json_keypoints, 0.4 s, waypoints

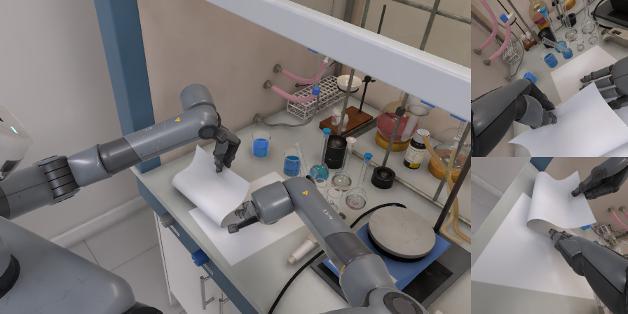R 578 -104 0, 4 -20 -98, 76 65 -9, 28, tips 58 103 74, 33 142 96, 6 153 101, -22 144 97. L 664 59 97, -23 7 -97, -92 31 24, 0, tips 16 -39 125, 24 -53 126, 6 -50 126, -13 -48 120. Camera -49 -346 799, 69 35 -63, 46 -89 1
{"right": {"points": [572.5, -80.2, 117.6, 559.7, -119.1, 2.3, 595.9, -88.2, -2.2], "thumb": [58.3, 103.3, 73.8], "index": [33.3, 142.4, 96.3], "middle": [5.6, 153.0, 101.2], "ring": [-21.9, 144.4, 97.1]}, "left": {"points": [690.9, 50.4, 214.0, 654.4, 62.1, 99.8, 672.7, 55.9, 95.0], "thumb": [16.3, -39.3, 124.8], "index": [24.0, -53.1, 125.7], "middle": [5.6, -50.2, 126.3], "ring": [-12.6, -47.6, 120.5]}}

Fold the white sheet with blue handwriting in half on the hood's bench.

{"right": {"points": [573.1, -79.8, 118.9, 560.0, -119.0, 3.7, 595.8, -88.5, -1.0], "thumb": [57.4, 103.6, 73.6], "index": [33.6, 142.4, 96.2], "middle": [5.6, 151.8, 102.7], "ring": [-22.3, 144.3, 97.2]}, "left": {"points": [701.0, 55.9, 213.6, 663.6, 64.3, 99.5, 682.0, 58.0, 94.7], "thumb": [17.2, -45.3, 123.6], "index": [24.1, -49.9, 124.4], "middle": [5.6, -46.4, 124.4], "ring": [-12.2, -48.2, 121.3]}}
